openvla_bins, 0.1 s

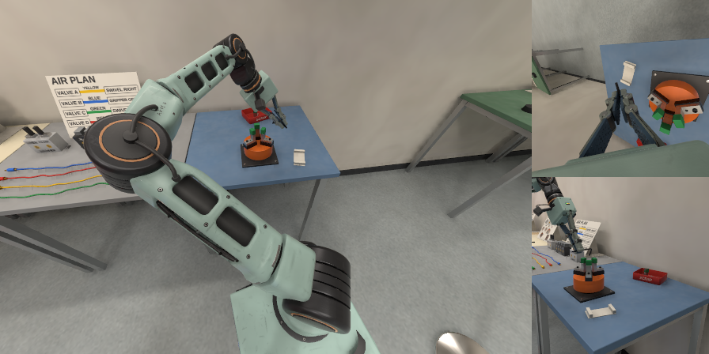R 58 -205 660, 53 37 76, -75 62 22, 4. Base. Camera 1391, 0 -68 -74

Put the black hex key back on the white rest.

131 130 130 122 121 139 0 128 128 128
